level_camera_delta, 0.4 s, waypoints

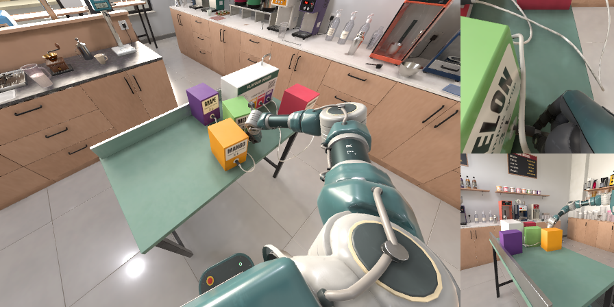R 88 635 604, -53 81 27, 84 46 28, 0, tips 10 48 121, 15 65 127, 7 45 63, -10 43 56, -22 42 51. Base. Camera 690, 0 79 61, 100 1 0

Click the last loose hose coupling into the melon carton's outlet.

R480496510503490503500t510529482i511452474m500500500r500499500l501499501 B500500500
